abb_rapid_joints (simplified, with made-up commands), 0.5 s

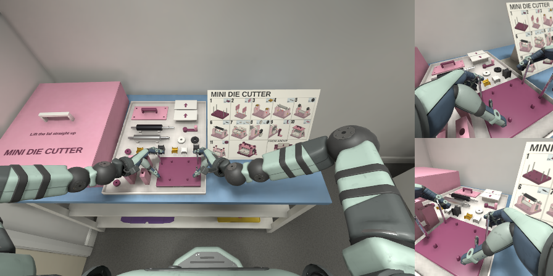R joints 83 24 47 104 -13 37 -27, 470 44 88, 1 70 -71, 100 -1 1, 81, tips 13 -11 103, 18 89 104, 3 90 105, -10 90 102. L joints 91 58 35 107 -18 8 -44, 470 181 90, 0 -68 -74, -100 1 0, 81, tips 12 10 103, 18 -90 104, 4 -90 106, -10 -90 102. Torso joints 839. Base. Head 0 55. Camera 127 1 742, 58 0 -82, -1 -100 0
T_ROB_R: MoveAbsJ [82.5,23.6,47.0,104.3,-13.5,37.5,-27.3], v10, fine, tool0;
T_ROB_R: g_MoveTo 80.6;
T_ROB_R: Set_thumb [13.1,-10.7,103.0];
T_ROB_R: Set_index [17.7,89.0,104.3];
T_ROB_R: Set_middle [3.3,89.6,105.3];
T_ROB_R: Set_ring [-10.4,90.3,102.1];
T_ROB_L: MoveAbsJ [91.4,57.9,35.1,107.1,-17.5,7.8,-44.1], v10, fine, tool0;
T_ROB_L: g_MoveTo 80.6;
T_ROB_L: Set_thumb [12.2,10.5,103.2];
T_ROB_L: Set_index [17.9,-89.7,104.0];
T_ROB_L: Set_middle [3.7,-89.7,105.5];
T_ROB_L: Set_ring [-10.4,-90.2,101.9];
Set_torso [839.0];
Set_base [0.0,0.0,0.0];
Set_head [-0.4,54.7];

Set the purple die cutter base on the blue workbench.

T_ROB_R: MoveAbsJ [82.6,23.6,47.0,104.3,-13.4,37.4,-27.2], v10, fine, tool0;
T_ROB_R: g_MoveTo 66.8;
T_ROB_R: Set_thumb [12.4,3.0,104.5];
T_ROB_R: Set_index [17.7,79.4,105.4];
T_ROB_R: Set_middle [3.4,80.7,105.2];
T_ROB_R: Set_ring [-10.4,80.9,102.1];
T_ROB_L: MoveAbsJ [91.5,57.9,35.1,107.1,-17.4,7.8,-44.0], v10, fine, tool0;
T_ROB_L: g_MoveTo 73.6;
T_ROB_L: Set_thumb [13.1,7.1,103.8];
T_ROB_L: Set_index [17.8,-78.8,105.2];
T_ROB_L: Set_middle [3.7,-79.6,104.9];
T_ROB_L: Set_ring [-10.4,-80.8,102.0];
Set_base [0.0,0.1,0.0];
